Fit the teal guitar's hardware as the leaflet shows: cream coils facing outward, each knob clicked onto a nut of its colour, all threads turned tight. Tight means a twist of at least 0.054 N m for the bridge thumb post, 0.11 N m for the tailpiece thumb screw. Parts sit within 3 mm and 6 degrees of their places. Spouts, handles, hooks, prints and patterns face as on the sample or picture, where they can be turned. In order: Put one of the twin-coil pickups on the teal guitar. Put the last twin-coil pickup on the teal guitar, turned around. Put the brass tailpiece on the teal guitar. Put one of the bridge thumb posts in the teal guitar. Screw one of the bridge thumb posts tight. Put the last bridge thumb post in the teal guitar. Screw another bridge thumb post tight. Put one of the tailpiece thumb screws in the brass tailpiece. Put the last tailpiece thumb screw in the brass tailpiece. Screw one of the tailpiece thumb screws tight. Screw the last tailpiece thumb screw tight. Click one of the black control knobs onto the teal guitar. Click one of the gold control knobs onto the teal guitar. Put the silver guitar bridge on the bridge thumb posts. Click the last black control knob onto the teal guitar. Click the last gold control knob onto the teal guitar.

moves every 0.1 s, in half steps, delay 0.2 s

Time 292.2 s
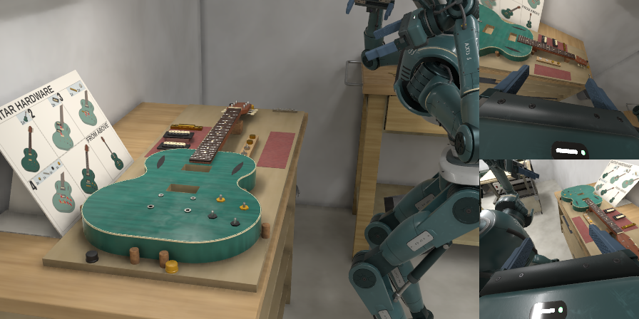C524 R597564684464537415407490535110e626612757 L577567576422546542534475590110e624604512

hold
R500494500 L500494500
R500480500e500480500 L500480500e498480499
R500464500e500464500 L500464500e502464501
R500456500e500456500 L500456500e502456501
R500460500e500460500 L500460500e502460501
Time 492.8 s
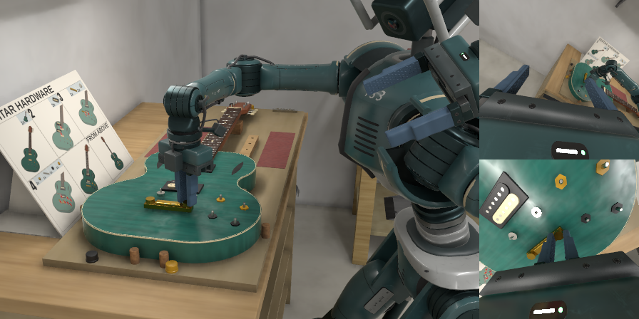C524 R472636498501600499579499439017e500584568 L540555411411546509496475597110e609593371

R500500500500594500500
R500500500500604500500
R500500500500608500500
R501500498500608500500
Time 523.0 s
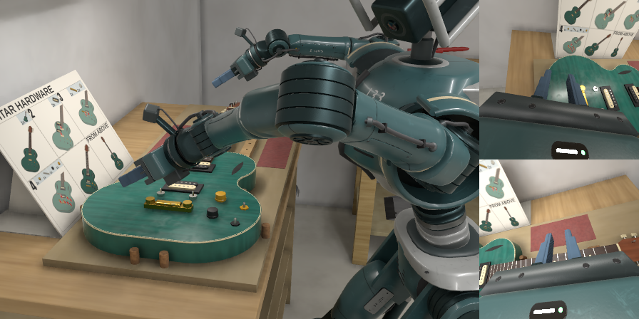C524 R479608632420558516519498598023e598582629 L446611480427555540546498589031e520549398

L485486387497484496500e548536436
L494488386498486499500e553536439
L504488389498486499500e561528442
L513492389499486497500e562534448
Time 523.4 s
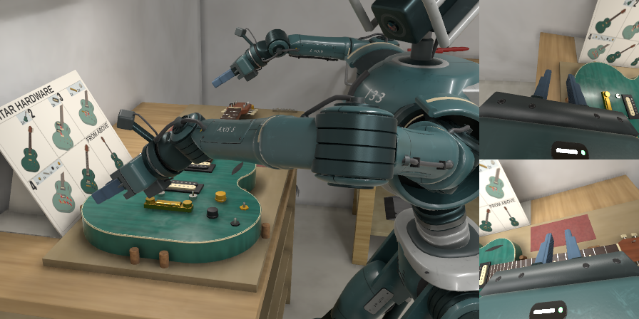C524 R479608632420558516519498598023e598582629 L440607456424558530535498594031e529556384

L521494390499486497500e566544450
L526498390499488497500e570540456
L531504393499488497500e574534462
L534506401499490497500
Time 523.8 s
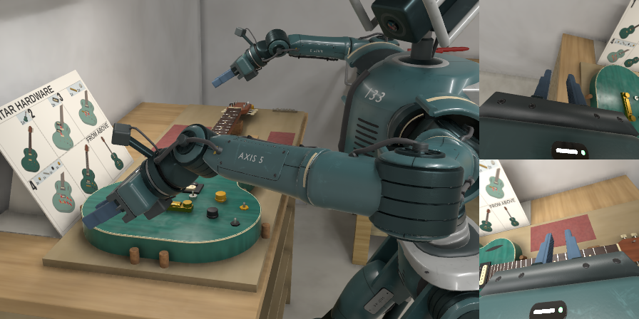C524 R479608632420558516519498598023e598582629 L443605429422559520524499597031e543565372

L530512419499492497500
L522516440499494497500
L514516467
L507514486500498500500
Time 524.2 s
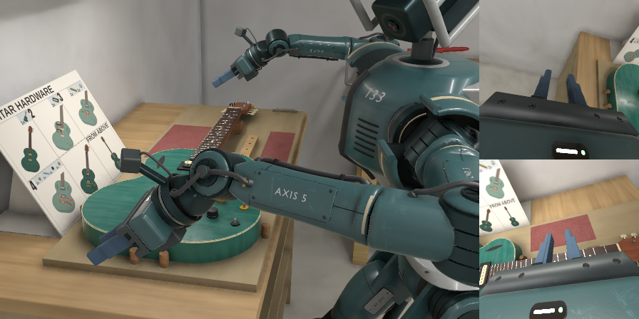C524 R480608632420558516519498598023e598582629 L449607409421560515517499598031e558573365

L503510495500498500500
hold
hold
hold
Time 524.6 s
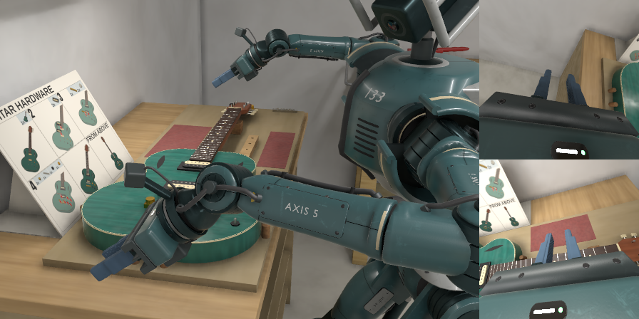C524 R479608632420558516519498598023e598582629 L451609405421560514516499599031e561576364

B500499500
B499495500
B498490500
B497484501
B496479501
B495475501
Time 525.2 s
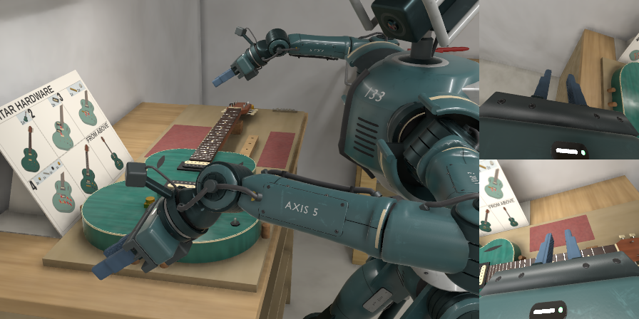C524 R480607633420558516519498598023e599582631 L451609406421560514516499599031e562576366

B494472501
B494469501
B494466501
B493465501
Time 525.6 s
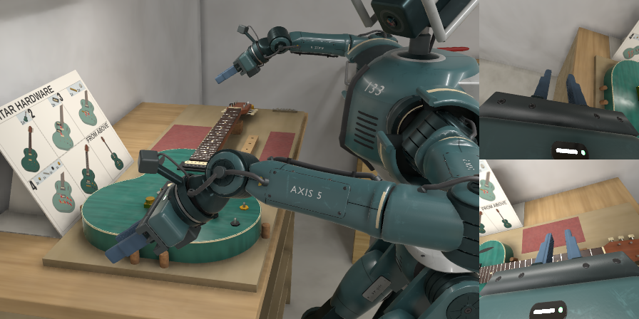C524 R482608644420558516519498598023e600582642 L454609417421560513516499599031e564575377

B493464501
B493464501
B494465501
B494468501
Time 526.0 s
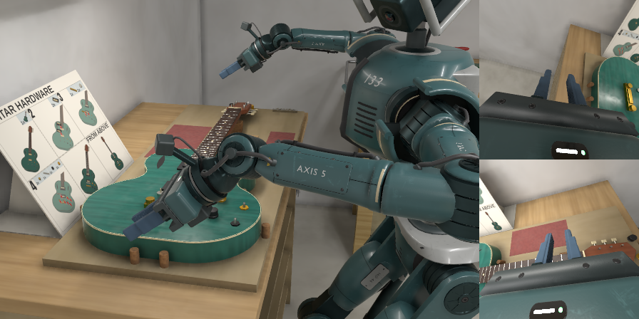C524 R484608660420558516518498598023e603582657 L457609432421560513515499599031e568575392

B494470501
B494473501
B496477500
B497482500
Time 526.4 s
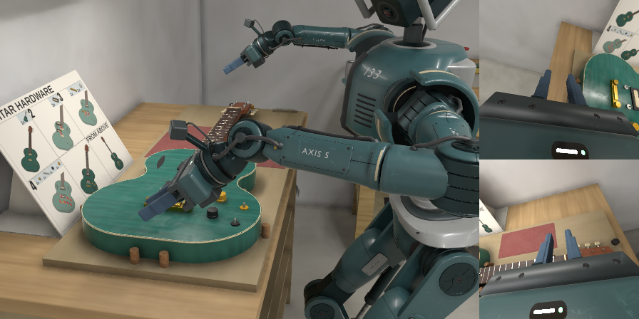C524 R486608674420558515518498598023e605582672 L460609447421560513515499599031e571575406

B497486500
B498491501
hold
hold
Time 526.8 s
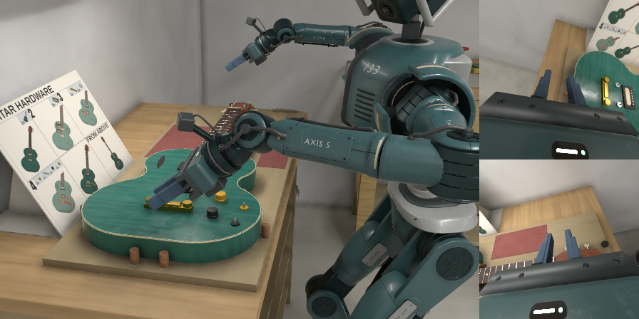C524 R488608682420558515518498598023e607582680 L461609455421560513515499599031e573575415

hold
hold
hold
hold
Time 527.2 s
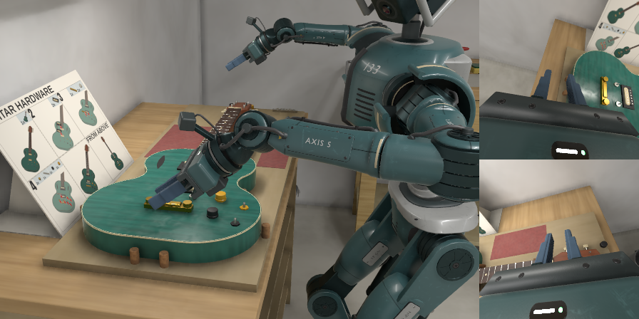C524 R488608683420558515518498598023e607582681 L462609456421560512515499599031e573575416

hold
R513508506
R529518514501500498510
R551528524499500497500
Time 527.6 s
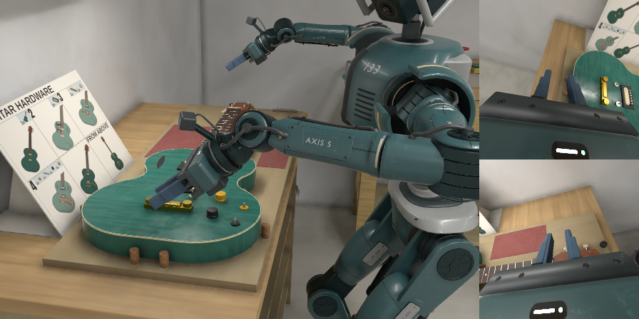C524 R488608683420558515518498598023e607582681 L462609456421560513515499599031e573575416

R567540532499500497500
R577548539499500497500
R580550540498500495500e569500466
R581552539e561506465
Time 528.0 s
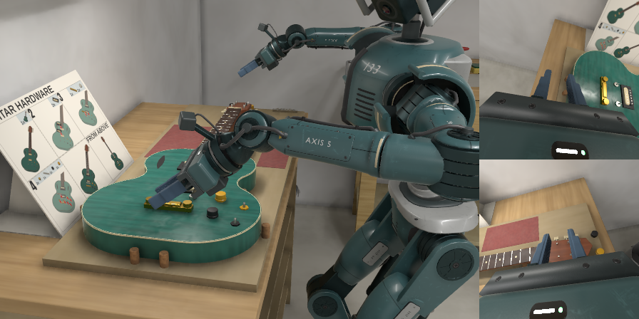C524 R500615689421560515518498598033e617581678 L462609456421560513515499599031e573575416

R581554539500500496500e557508465
R580558540500500496500
R577560539498500495500
R572562534
